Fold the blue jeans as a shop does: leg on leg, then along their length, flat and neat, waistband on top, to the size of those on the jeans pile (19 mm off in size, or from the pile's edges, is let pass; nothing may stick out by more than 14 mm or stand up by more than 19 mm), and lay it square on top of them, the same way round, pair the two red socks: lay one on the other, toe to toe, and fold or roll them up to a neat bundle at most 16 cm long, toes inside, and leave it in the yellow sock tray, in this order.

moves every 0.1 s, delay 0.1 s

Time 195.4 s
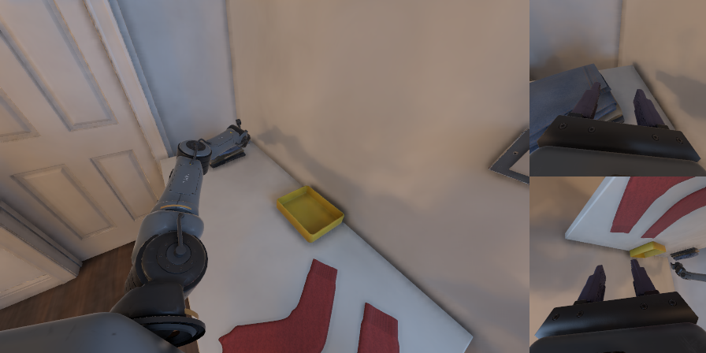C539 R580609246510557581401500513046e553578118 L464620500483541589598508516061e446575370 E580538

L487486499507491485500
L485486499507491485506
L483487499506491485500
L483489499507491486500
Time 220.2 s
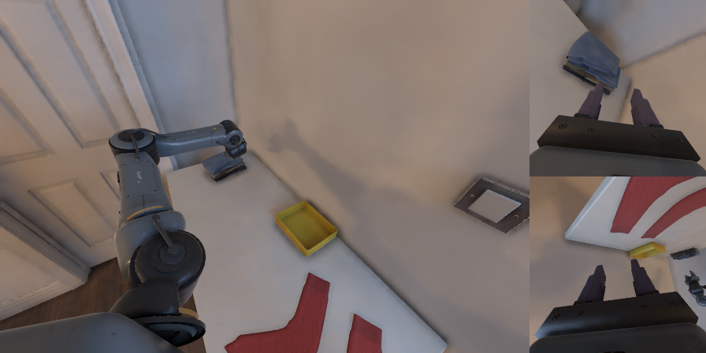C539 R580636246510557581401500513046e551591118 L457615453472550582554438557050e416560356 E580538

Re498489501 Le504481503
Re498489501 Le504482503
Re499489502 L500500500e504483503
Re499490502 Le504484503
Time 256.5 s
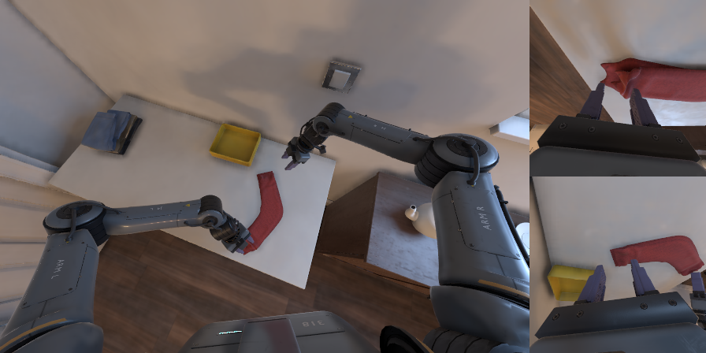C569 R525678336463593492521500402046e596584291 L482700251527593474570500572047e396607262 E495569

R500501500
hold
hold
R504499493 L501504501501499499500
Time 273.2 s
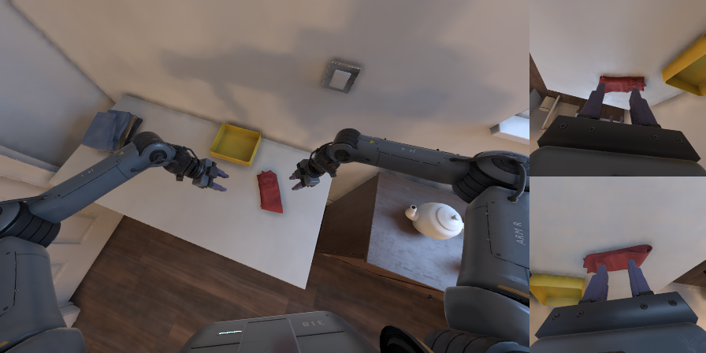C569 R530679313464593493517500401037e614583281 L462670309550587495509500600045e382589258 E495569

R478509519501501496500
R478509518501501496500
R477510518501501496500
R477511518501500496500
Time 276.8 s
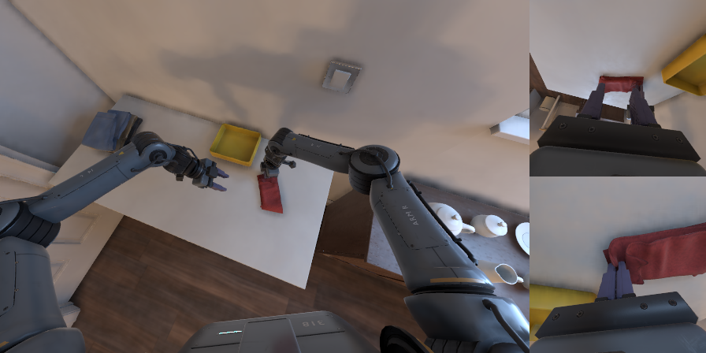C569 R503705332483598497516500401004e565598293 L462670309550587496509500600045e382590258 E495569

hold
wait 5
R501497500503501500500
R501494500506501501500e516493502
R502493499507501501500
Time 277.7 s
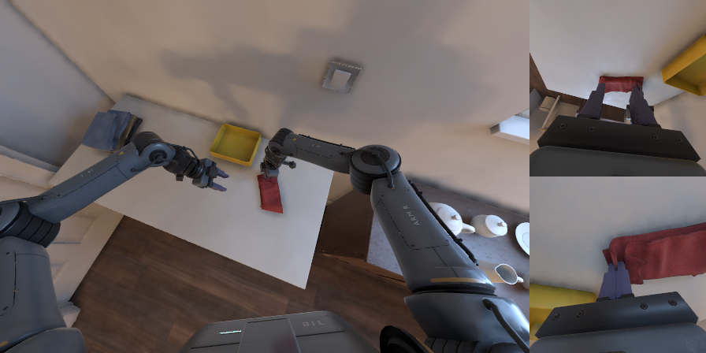C569 R503704331483598499515502401003e566598293 L462670309550587496509500600045e382590258 E495569

R501493498507501501500
R500492497510502502500
R501492497514503502500
R501492495515503503500
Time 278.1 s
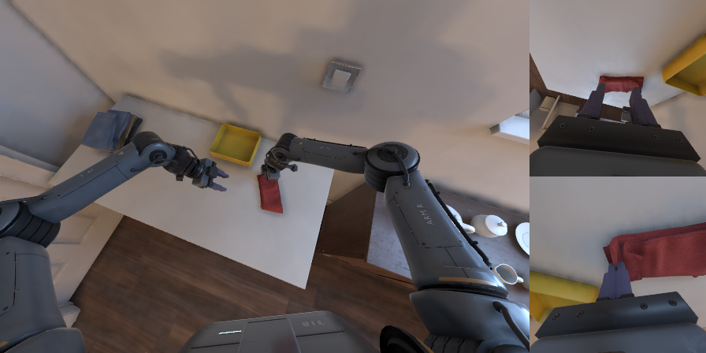C569 R504701330481597512513515402003e575595294 L462670309550587496509500600045e382590258 E495569

R501493493515502503500
R501495492516503502500
R501496492516503503500
R501497491516503503500e511503496
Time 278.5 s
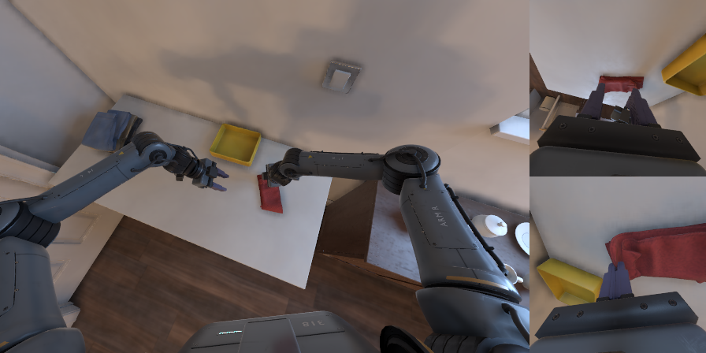C569 R504698328478591535508538408003e584596292 L462670309550587495509500600045e381590258 E495569

R501498491517503503500
R501499491515502502500
R502501490513502502500
R501503491513502502500
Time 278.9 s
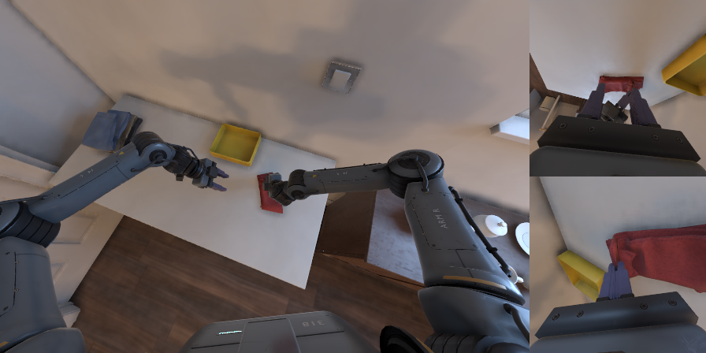C569 R505697324477579557503559419003e588598290 L462670309550587495509500600045e382590258 E495569

R501504491513502502500
R501503493513502502500
R501502496512502502500
R501501498507502502500
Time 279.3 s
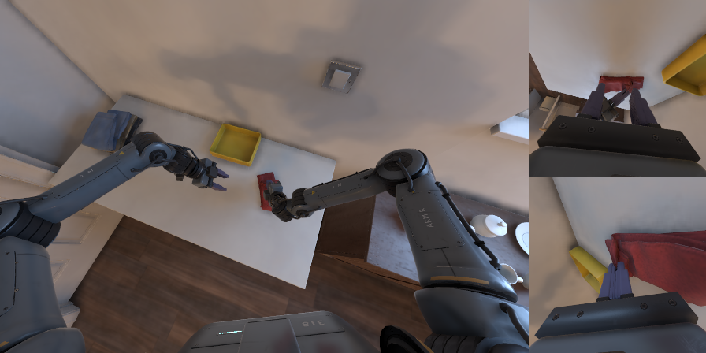C569 R506698320477566572498574432003e582598291 L462670309550587495509500600045e382590258 E495569

R500500499502501501510
R500499500500500500507
R499498501500500500514
R499497502
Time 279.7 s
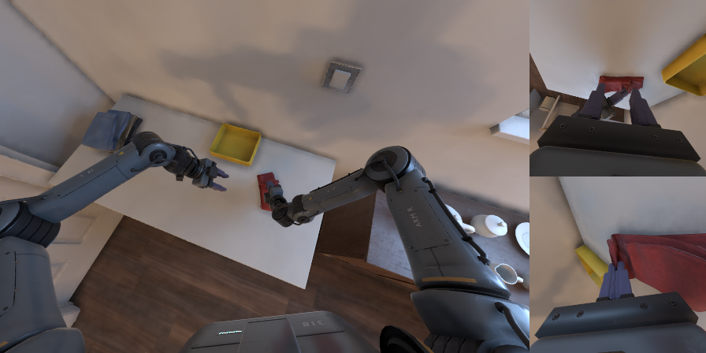C569 R506698319477561576496577437003e577598292 L462670309550587495509500600045e381590258 E495569

R499497503500500500512
hold
R500499501
R500499501
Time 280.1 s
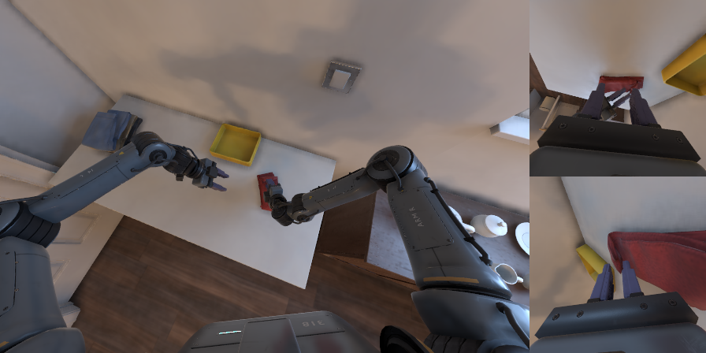C569 R506697320477561576496578437020e578598292 L462670309550587496509500600045e382590258 E495569

hold
hold
hold
R501499496
R501498492499500500500
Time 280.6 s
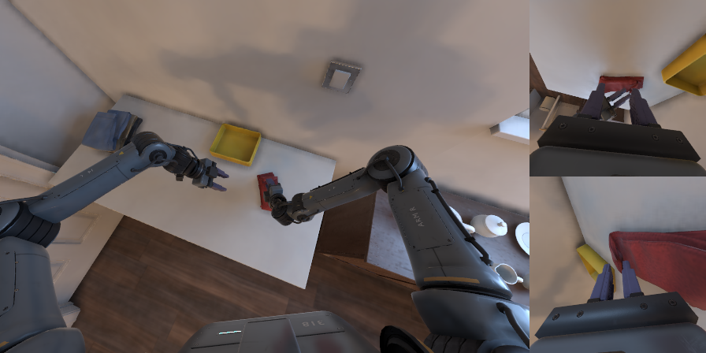C569 R506697320477561576496578437020e578597292 L462670309550587495509500600045e382590258 E495569

R501498490
R502498490499499499500
R502497490499499499500
R502497489499500500500
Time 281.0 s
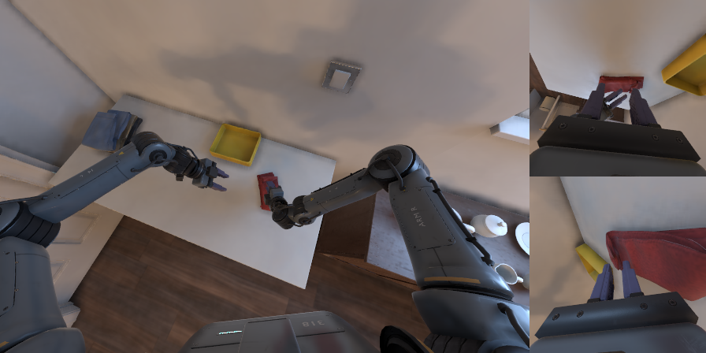C569 R506696316477562575497577436020e579597293 L462670309550587495509500600045e382590258 E495569

R502497488499500500500
R502497488498500500503
R502496488495502501500e513502497
R503495486492503502506e524507492 Le500497501
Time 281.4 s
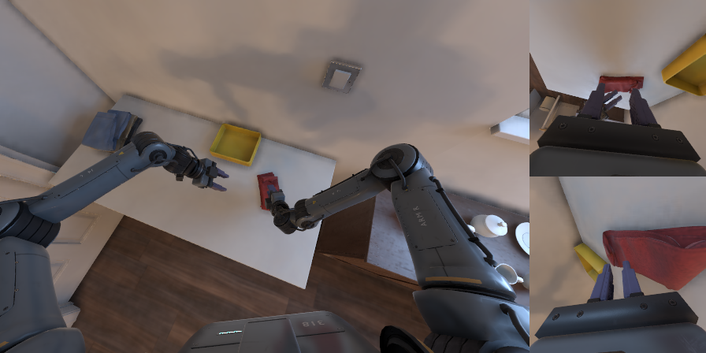C569 R507695311477563574497575434020e580596293 L462670309550587495509500600045e382590258 E495569

R504493485491504503500e531512487
R504493485491505503509e532516483
R503493484491504503500e530518480
R503493484492504503503e528520478
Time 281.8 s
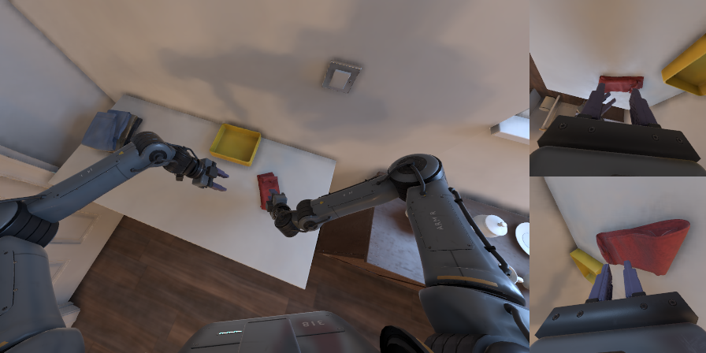C569 R509692305479572566490566425030e593601287 L462670309550587496509500600045e381589258 E495569

R503494485492504503500e525522476
R503496486491504503500e521523474
R503497488491504503500e516522475
R503497489492503502505
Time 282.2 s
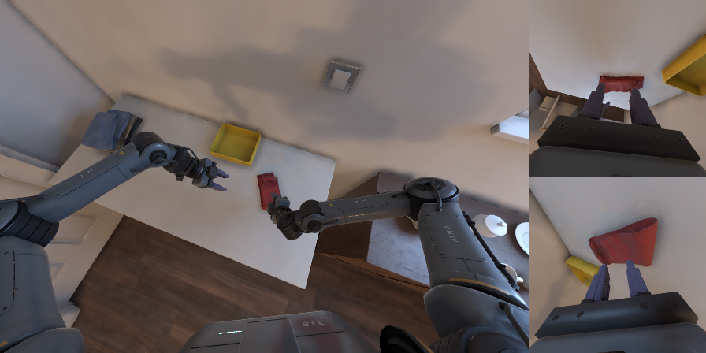C569 R510689298479579557482555418033e604611276 L462670309550587495509500600045e381589258 E495569

R502498489492503502500
R502499489492503502503
R502499490492504502500
R502499491492504502500
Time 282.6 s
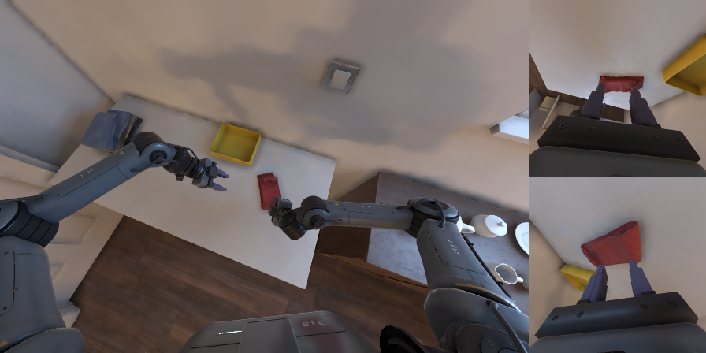C569 R511688293479585548476543413040e607620267 L462670309550587495509500600045e381589258 E495569

R501500494495502501500
hold
hold
R497508501497500500500
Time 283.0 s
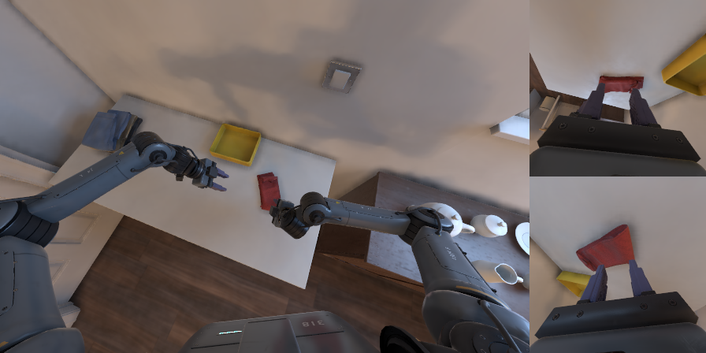C569 R512688290479588542472536411040e606624263 L462670309550587495509500600045e381589258 E495569

R495515501494499499497
R494516501494499499500
R495515501494499499500
R497515501494499499500
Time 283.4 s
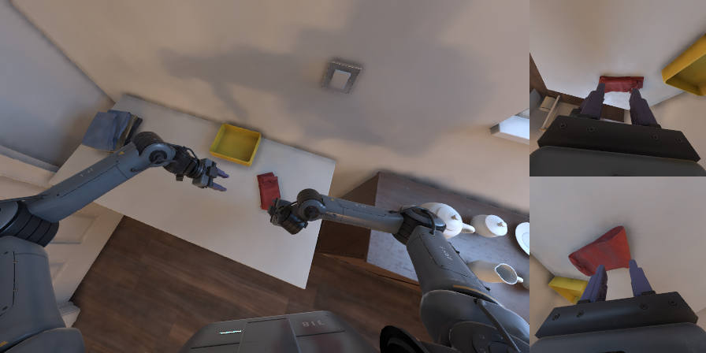C569 R510693290479591536473530408040e603626263 L462670309549587496509500600045e381589258 E495569

R497513501494499499500
R498512501
R499512501499500500500
R501511501e501499501
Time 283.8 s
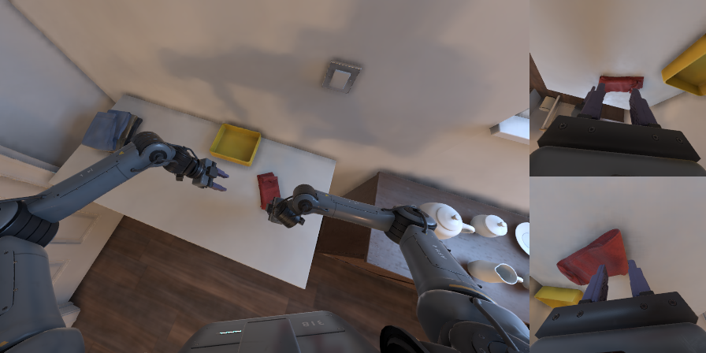C569 R509699291480594529475523406037e600628264 L462670309549587496509500600045e382589258 E495569

R501509501e501498502
R500507501
R500506500
R500506500
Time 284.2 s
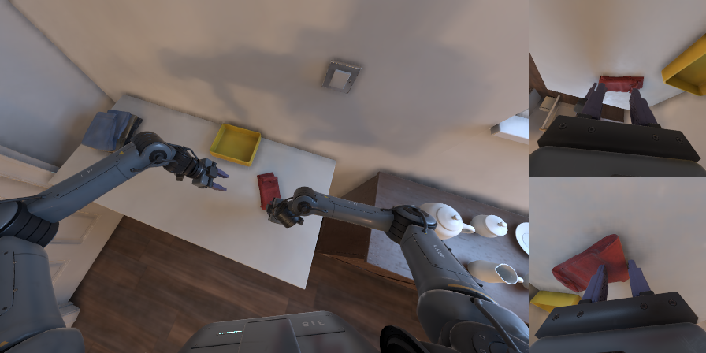C569 R509703291480594528475523406037e600627264 L462670309550587496509500600045e381589258 E495569

R500505500
R500503500
R500502500
hold
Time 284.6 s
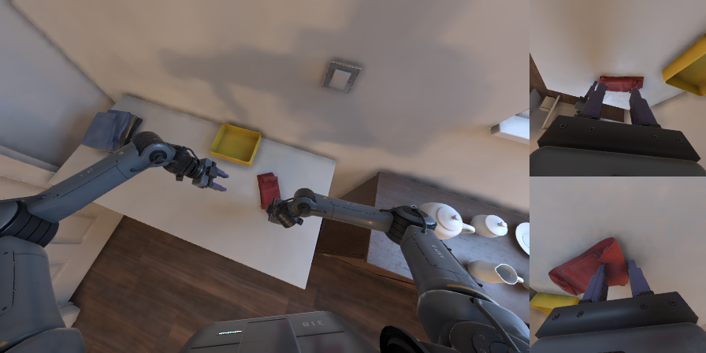C569 R509705291480594528475523406037e600628264 L462670309550587496509500600045e381589258 E495569

R500500500500500500494
R500500501503501500500
R500500503505502499488
R501500502505501499500
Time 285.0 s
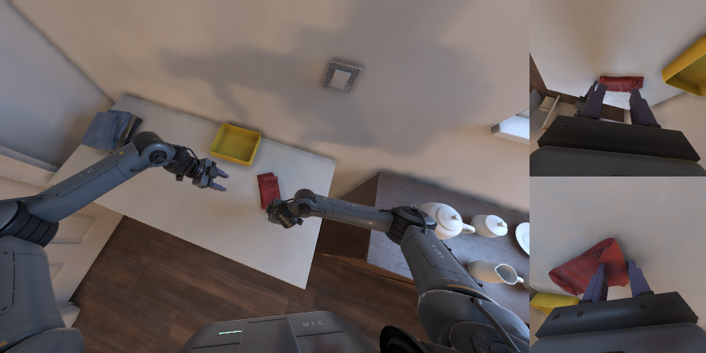C569 R509706292480593530474525407037e600628264 L462670309550587496509500600045e381589258 E495569

R500500503506501499495
R501500503506502499500
R500499502505502499494
R501499503506501499500
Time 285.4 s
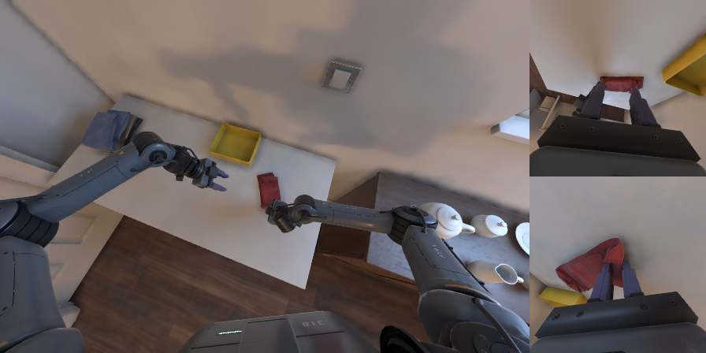C569 R509706293483591539473533410021e601627264 L462670309550587495509500600045e381589258 E495569

R501500503506501499495
R501500503505502499500
R501500502505502499500
hold
